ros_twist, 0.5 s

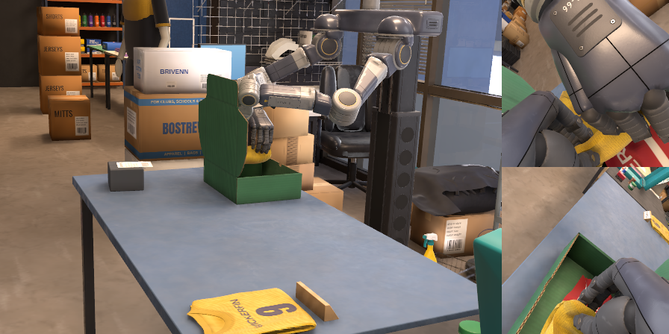R 474 61 931, 1 0 -100, 1 100 0, 3, tips 14 39 124, 20 57 126, 4 57 125, -13 52 122, -28 51 109. L 573 60 932, 0 0 -100, 1 100 0, 2, tips 15 -33 125, 21 -50 126, 2 -48 126, -13 -47 121, -27 -49 109. Base. Camera 1442 1994 1385, -42 -88 -23, -91 42 3

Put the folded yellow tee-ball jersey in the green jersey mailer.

right_twist: {linear: {x: 0.000, y: 0.058, z: -0.035}, angular: {x: 0.00, y: 0.00, z: 0.00}}
right_gripper: {position: 0.000}
right_thumb: {thumb_x: 0.000, thumb_y: 0.000, thumb_z: 0.000}
right_index: {index_x: 0.000, index_y: 0.000, index_z: 0.000}
right_middle: {middle_x: 0.000, middle_y: 0.000, middle_z: 0.000}
right_ring: {ring_x: 0.000, ring_y: 0.000, ring_z: 0.000}
right_little: {little_x: 0.000, little_y: 0.000, little_z: 0.000}
left_twist: {linear: {x: 0.001, y: 0.058, z: -0.035}, angular: {x: 0.00, y: 0.00, z: 0.00}}
left_gripper: {position: 0.000}
left_thumb: {thumb_x: 0.000, thumb_y: 0.000, thumb_z: 0.000}
left_index: {index_x: 0.000, index_y: 0.000, index_z: 0.000}
left_middle: {middle_x: 0.000, middle_y: 0.000, middle_z: 0.000}
left_ring: {ring_x: 0.000, ring_y: 0.000, ring_z: 0.000}
left_little: {little_x: 0.000, little_y: 0.000, little_z: 0.000}
cmd_vel: {linear: {x: 0.000, y: 0.000}, angular: {z: 0.000}}
